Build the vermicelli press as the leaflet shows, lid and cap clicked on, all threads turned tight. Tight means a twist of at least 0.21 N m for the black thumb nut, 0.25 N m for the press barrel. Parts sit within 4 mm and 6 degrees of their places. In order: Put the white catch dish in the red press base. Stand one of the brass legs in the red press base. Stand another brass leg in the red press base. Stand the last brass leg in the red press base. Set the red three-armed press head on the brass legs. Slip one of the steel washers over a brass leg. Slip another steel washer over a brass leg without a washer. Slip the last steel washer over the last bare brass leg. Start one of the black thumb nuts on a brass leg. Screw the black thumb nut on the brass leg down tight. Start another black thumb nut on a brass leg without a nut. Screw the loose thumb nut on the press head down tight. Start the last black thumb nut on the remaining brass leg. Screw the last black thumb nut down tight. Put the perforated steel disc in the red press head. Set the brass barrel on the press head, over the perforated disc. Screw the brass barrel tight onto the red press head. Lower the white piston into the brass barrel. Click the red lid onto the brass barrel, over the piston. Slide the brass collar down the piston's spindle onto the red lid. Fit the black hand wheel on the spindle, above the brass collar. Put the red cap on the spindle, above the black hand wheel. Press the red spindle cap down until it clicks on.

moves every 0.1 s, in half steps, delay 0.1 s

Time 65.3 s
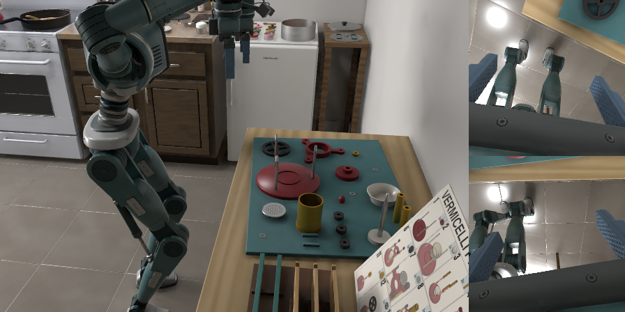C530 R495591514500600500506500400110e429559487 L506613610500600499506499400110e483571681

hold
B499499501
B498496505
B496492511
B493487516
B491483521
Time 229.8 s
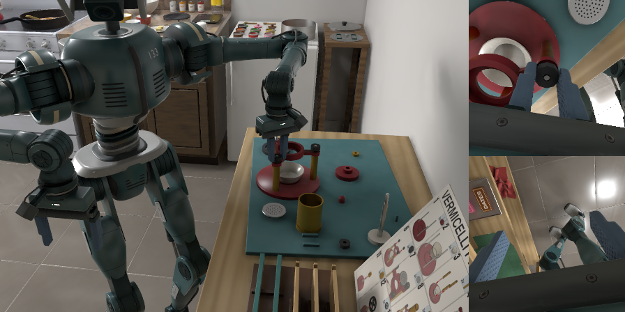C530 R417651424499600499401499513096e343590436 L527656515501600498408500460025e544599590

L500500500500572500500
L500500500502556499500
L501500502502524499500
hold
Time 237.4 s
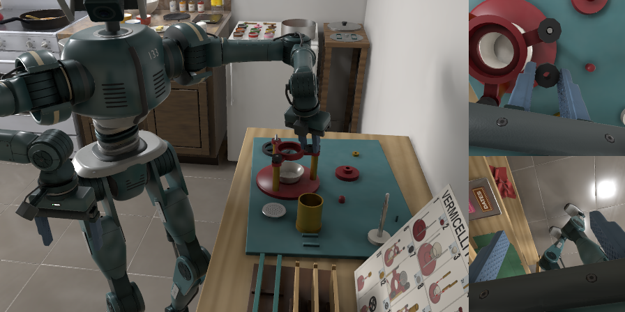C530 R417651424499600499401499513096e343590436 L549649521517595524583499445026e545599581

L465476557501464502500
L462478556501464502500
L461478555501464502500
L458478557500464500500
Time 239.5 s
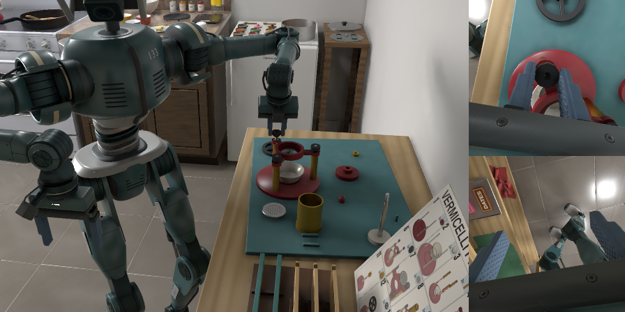C530 R417651424499600499401499513096e343590436 L529654548502595530600499495026e539601606

hold
hold
L499502498499500498510
L499502498497500499509
hold
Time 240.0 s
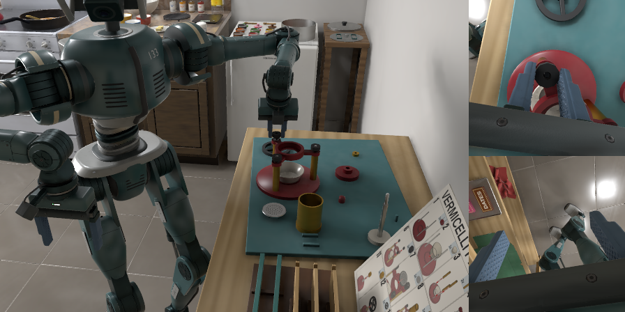C530 R417651424499600499401499513096e343590436 L529655548503595530600499495029e539601606

L501498502500500500500
L500500500496500500500
L499502498485500501500
L500502500476500502500
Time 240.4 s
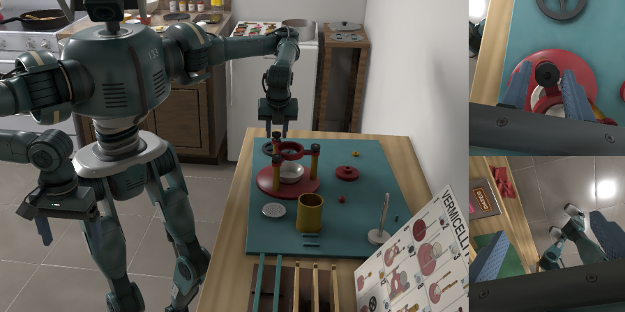C530 R417651424499600499401499513096e343590436 L529655548502596528600499495035e539601607

L500502500468500504500
L499504498467500502500
L499502498473500501500
L500500500482500500500
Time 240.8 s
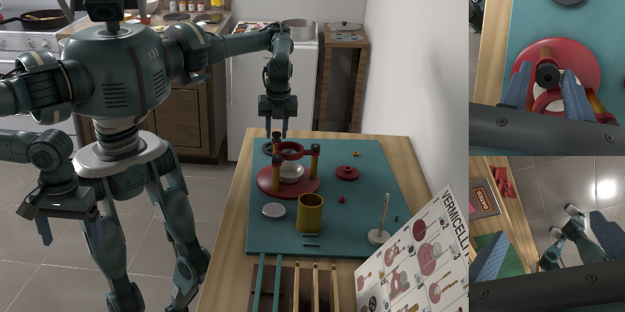C530 R417651424499600499401499513096e343590436 L529655547501600507600499495035e532600619

L500500500
L500500500498500501500
hold
hold
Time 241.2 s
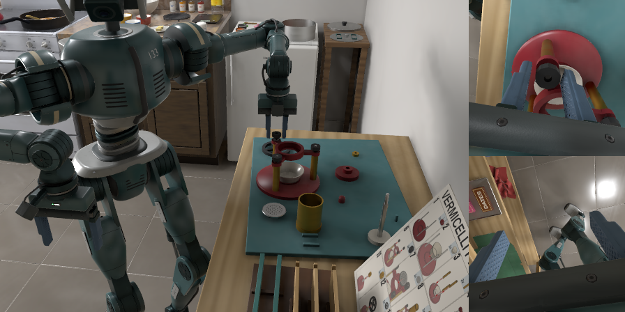C530 R417651424499600499401499513096e343590436 L529655547501600499600499494035e529599623

L500500500500460500500
L500502500500420500500
L500502500500404500500
L500500500500404500500
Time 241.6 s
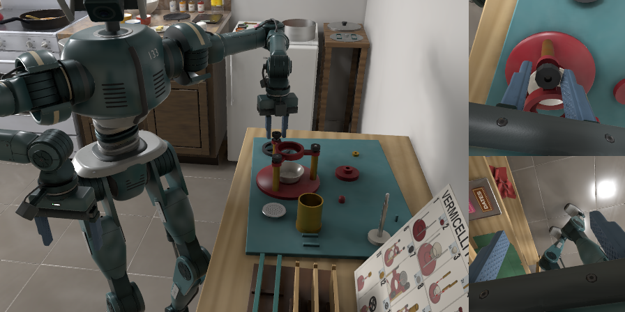C530 R417651424499600499401499513096e343590436 L529656547500600499597500523035e529599623

L500498500500404500500
L500500500500404500500
L500500500500404500500
L500500500500406500500
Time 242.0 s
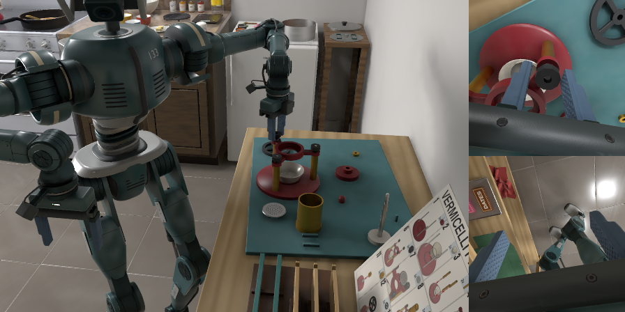C530 R417651424499600499401499513096e343590436 L529656547501600499557501582035e529599623

L500500500500404500500
L500500500500404500500
L500500500500404500500
L500500500500404500500
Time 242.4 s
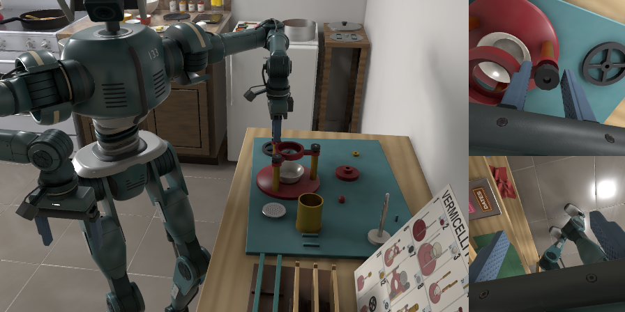C530 R417651424499600499401499513096e343590436 L529656547501600499489501599035e529599623

L500500500500404500500
L500500500501412502481
L500500500500446500500
L500500500500486500500
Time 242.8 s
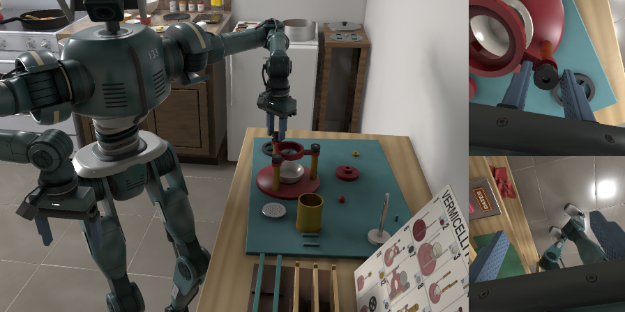C530 R417651424499600499401499513096e343590436 L529656547500600499428501569030e529599623

L500500500500540500500
L500500500500582500500
L500500500500600500500
L500500500500604500500
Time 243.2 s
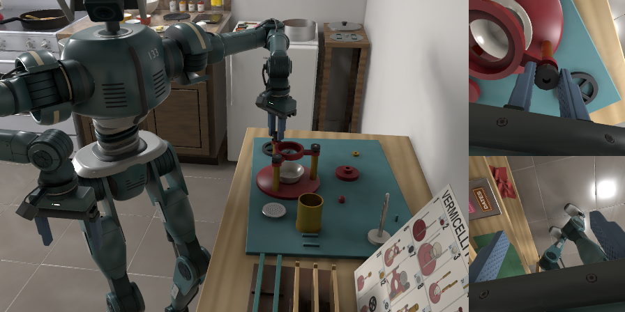C530 R417651424499600499401499513096e343590436 L529656547500600499445501583026e529599623

L500500500500604500500
L500500500500604500500
L500500500500604500500
L502500499500604500500
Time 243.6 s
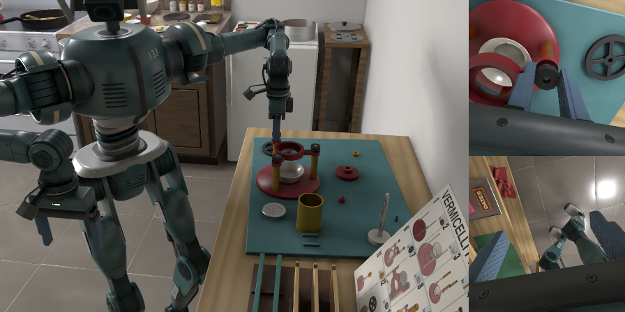C530 R417651424499600499401499513096e343590436 L529656547500600499519501598026e529598623

L502500499500602500500
L501500497500604500500
L501500497500604500500
L499500498500604500500
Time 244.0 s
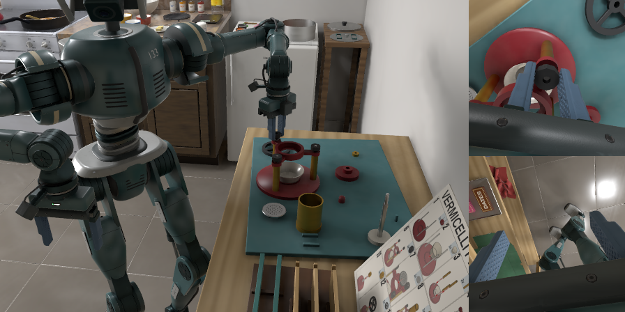C530 R417651424499600499401499513096e343590436 L529656548500600499582500557026e529598623

L499500498500602500500
L499500498500604500500e500506500
L498500496500604500500
L498500496500606500500
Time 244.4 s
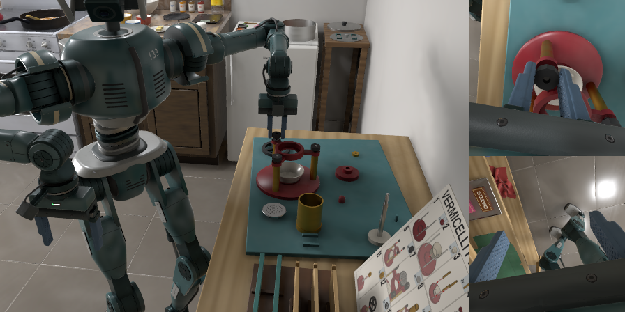C530 R417651424499600499401499513096e343591436 L530656548500600499599500484026e529599624

L498500496498604501500
L496500497498602501500
L496500497498604501500
L496498497498606501500
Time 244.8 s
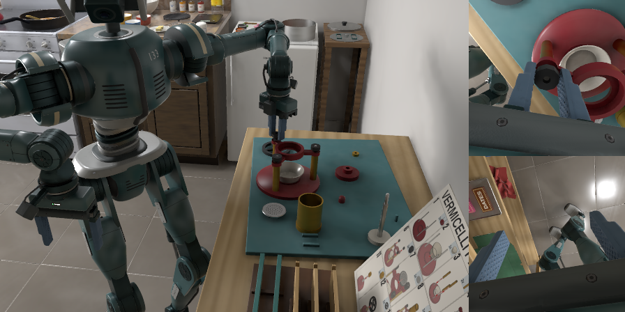C530 R417651424499600499401499513096e343591437 L530656548500600499559499419026e529599623

L496498497498604501500
L497498499498604501500
L497498499500604500500
L496498500500604500500
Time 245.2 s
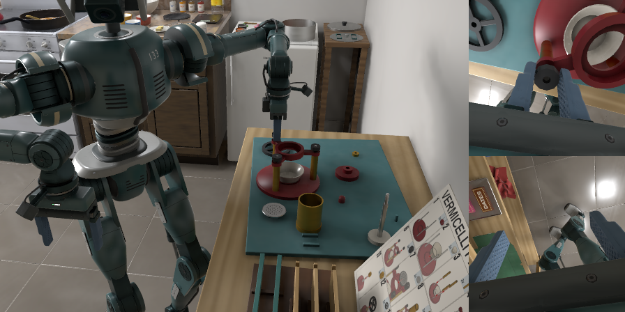C530 R417651424499600499401499513096e343591437 L530656547501600499485499401026e529599623

L496498500498604501500
L496498500500604500500
L496498502500604500500
L498498501501598502510
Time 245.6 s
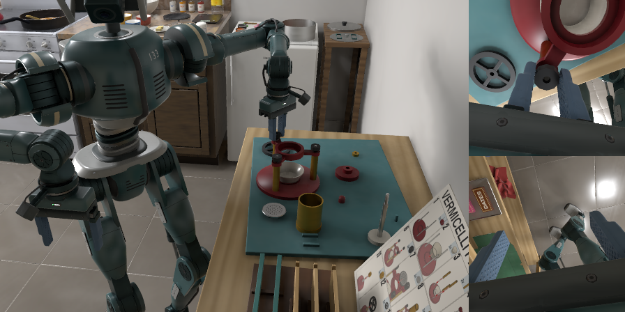C530 R417651424499600499401499513096e343591437 L530656547501600499420500440026e529599623

L498498501500562500508
L498498501500522500500
L500500500500504500500
hold
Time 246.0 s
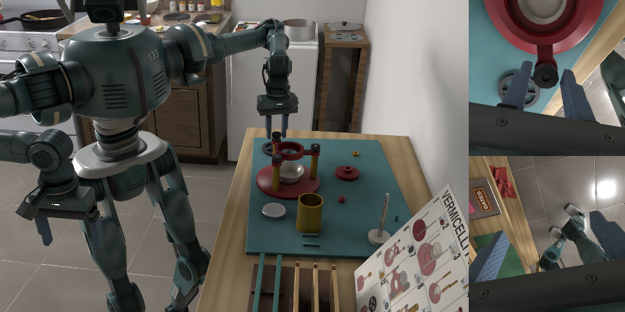C530 R417651424499600499401499513096e343591437 L529655547500600499402500483034e529599623

hold
hold
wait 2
L500500500500454500500
L500500500500410500500
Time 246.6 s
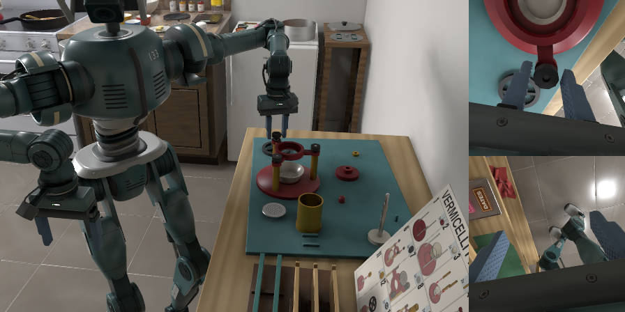C530 R417651424499600499401499513096e343591437 L529656547500600499402500479034e529599623

L498500501500394500500
L498500501500390500500
L500500500500392500500
L502500499500392500500
